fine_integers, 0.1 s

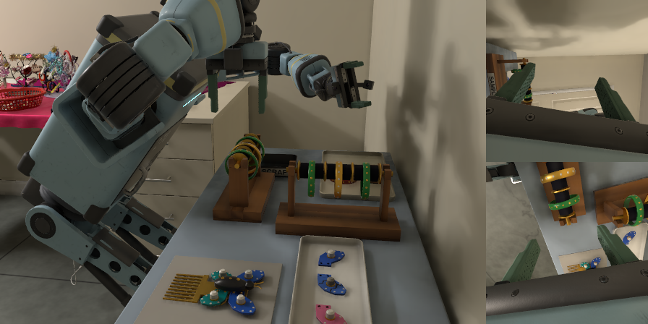R 363 -279 230, 0 0 -100, 100 -1 0, 83. L 616 12 225, 36 -91 18, -24 9 97, 86. Base. Camera 530 -1178 431, -16 93 -33, 99 17 -2
36346,-27896,23035,-22337,-22049,33,8262,61618,1245,22480,14003,1293,4737,8645,0,0,0

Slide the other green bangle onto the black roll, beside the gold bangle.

done
